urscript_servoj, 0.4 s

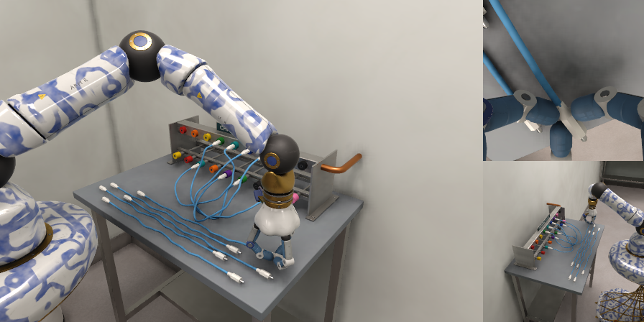R joints 9 61 -51 91 56 56 -21, 441 -347 21, 1 0 -100, 51 -86 1, 11, tips 0 -12 131, 14 7 132, -12 4 131. Torso joints 552. Base. Camera -45 -648 511, 71 58 -41, 63 -78 0
servoj([0.1585, 1.0661, -0.8988, 1.5952, 0.9801, 0.9749, -0.3623])
rq_move(235)
set_thumb([0.000, -0.012, 0.131])
set_index([0.014, 0.007, 0.132])
set_middle([-0.012, 0.004, 0.131])
set_torso([0.552])
set_base([0.000, 0.000, 0.0000])

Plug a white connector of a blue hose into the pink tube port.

servoj([0.1147, 0.9852, -0.8891, 1.6176, 0.9401, 0.9408, -0.6008])
rq_move(255)
set_thumb([0.000, -0.010, 0.129])
set_index([0.004, 0.003, 0.127])
set_middle([-0.005, 0.003, 0.128])
set_torso([0.551])
